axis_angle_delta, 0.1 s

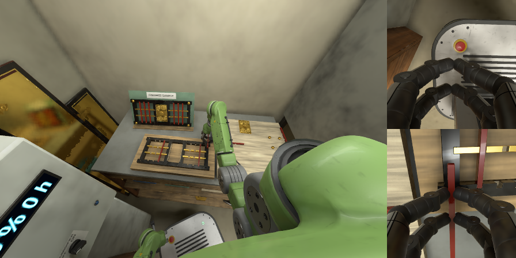R 492 -289 837, 3 6 -100, 48 87 7, 1, tips 18 -8 146, 18 9 146, -18 9 146, -18 -8 146. L 159 157 492, 0 0 -100, 0 -100 0, 0, tips 18 9 146, 18 -4 146, -18 -6 146, -18 7 146. Base. Head -22 50. Camera 102 -30 1498, 59 -24 -77, -38 -92 0

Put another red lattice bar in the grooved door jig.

right position: 0.9 5.7 -0.1; rotation: 0.94 -0.35 0.00 1.5; gripper: 0.0; thumb: 0.0 2.6 -1.6; index: 0.0 -3.8 -2.6; middle: 0.0 -3.7 -2.6; ring: 0.0 3.7 -2.6
left position: 0.0 0.0 0.0; thumb: 0.0 -0.3 -0.1; index: 0.0 0.4 -0.2; middle: 0.0 0.4 -0.1; ring: 0.0 -0.3 -0.2
